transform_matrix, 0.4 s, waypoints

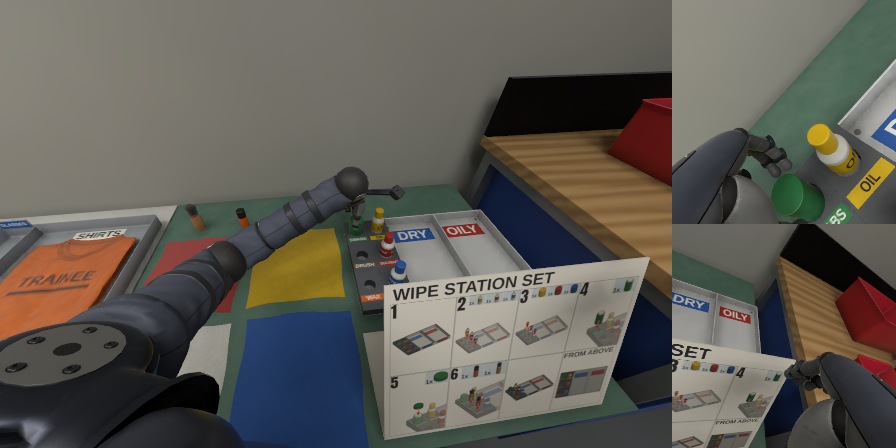R 390 -290 332, 0 0 -100, 100 0 0, 96, tips 15 -12 123, 21 106 124, 4 106 125, -13 107 122, -28 104 102. L 630 192 78, 0 0 -100, -96 -29 0, 51, tips 15 -14 124, 24 -79 125, 6 -80 125, -10 -40 66, -21 -39 59. Base. Head 24 44. Camera 125 33 565, 66 29 -69, 41 -91 0
right matrix: 0.000 1.000 0.000 0.390 1.000 0.000 0.000 -0.290 0.000 0.000 -1.000 0.332; gripper: 0.096; thumb: 0.015 -0.012 0.123; index: 0.021 0.106 0.124; middle: 0.004 0.106 0.125; ring: -0.013 0.107 0.122; little: -0.028 0.104 0.102
left matrix: 0.287 -0.958 -0.001 0.630 -0.958 -0.287 0.000 0.192 0.000 0.001 -1.000 0.078; gripper: 0.051; thumb: 0.015 -0.014 0.124; index: 0.024 -0.079 0.125; middle: 0.006 -0.080 0.125; ring: -0.010 -0.040 0.066; little: -0.021 -0.039 0.059
base: 0.000 0.000 0.000
head: 0.419 0.767

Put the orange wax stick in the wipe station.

right matrix: 0.000 1.000 0.000 0.390 1.000 0.000 0.000 -0.290 0.000 0.000 -1.000 0.333
left matrix: 0.287 -0.958 -0.001 0.626 -0.958 -0.287 0.000 0.201 0.000 0.001 -1.000 0.108; gripper: 0.043; thumb: 0.015 -0.016 0.124; index: 0.024 -0.077 0.125; middle: 0.006 -0.078 0.125; ring: -0.010 -0.041 0.066; little: -0.021 -0.040 0.058
base: 0.001 0.000 0.000
head: 0.402 0.766
